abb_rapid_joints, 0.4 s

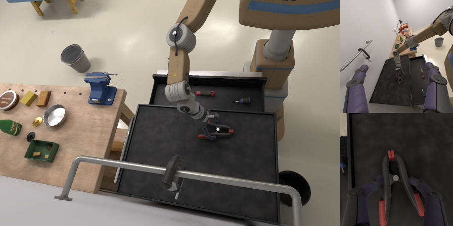R joints 59 33 -69 45 -63 11 107, 479 -268 128, 13 51 -85, 97 -24 0, 55, tips 0 -36 146, 0 36 146. L joints 130 50 -94 145 -21 -6 -160, 275 5 623, 26 -92 -29, -92 -15 -36, 126, tips 0 75 146, 0 -74 147. Torso joints 723. Camera 806 -251 1029, -39 -25 -89, -17 97 -20
T_ROB_R: MoveAbsJ [58.7,33.4,-68.8,45.2,-63.3,10.7,106.9], vmax, fine, tool0;
T_ROB_R: g_MoveTo 55.4;
T_ROB_R: Set_thumb [0.0,-36.4,146.3];
T_ROB_R: Set_index [0.0,35.6,146.5];
T_ROB_L: MoveAbsJ [130.2,50.2,-93.6,145.0,-21.1,-6.3,-160.2], vmax, fine, tool0;
T_ROB_L: g_MoveTo 126.1;
T_ROB_L: Set_thumb [0.0,74.6,146.0];
T_ROB_L: Set_index [0.0,-74.1,146.5];
Set_torso [723.4];

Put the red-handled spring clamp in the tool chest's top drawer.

T_ROB_R: MoveAbsJ [58.7,33.4,-68.7,45.3,-63.3,10.7,107.0], vmax, fine, tool0;
T_ROB_R: g_MoveTo 38.3;
T_ROB_R: Set_thumb [0.0,-9.5,139.0];
T_ROB_R: Set_index [0.0,-2.1,134.1];
